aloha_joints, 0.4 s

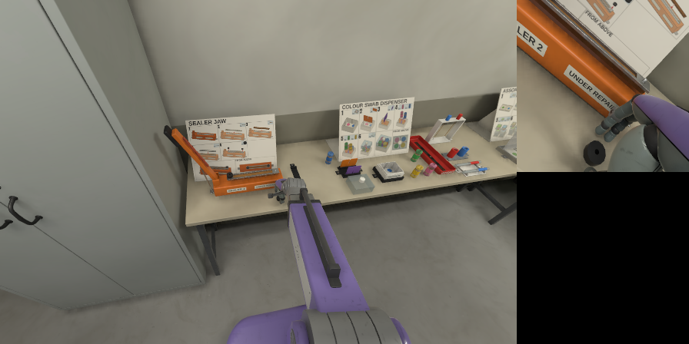R joints 8 71 26 9 -35 -13, 636 -50 23, 0 0 -100, 100 0 0, 41, tips 15 19 122, 24 76 123, 7 76 123, -9 32 79, -18 32 70. Torso joints 688. Base. Head -10 47. Camera 34 157 867, 67 -12 -73, -17 -98 0
[0.138, 1.241, 0.026, 0.149, -0.602, -0.234, 0.45, 0.015, 0.019, 0.122, 0.024, 0.076, 0.123, 0.007, 0.076, 0.123, -0.009, 0.032, 0.079, -0.018, 0.032, 0.070, 0.688, 0.000, 0.000, 0.000, -0.175, 0.822]

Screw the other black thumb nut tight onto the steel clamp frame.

[0.139, 1.228, 0.028, 0.153, -0.590, -0.238, 0.40, 0.015, 0.023, 0.122, 0.024, 0.074, 0.123, 0.007, 0.072, 0.123, -0.009, 0.031, 0.077, -0.018, 0.032, 0.070, 0.688, 0.000, 0.000, -0.001, -0.174, 0.822]
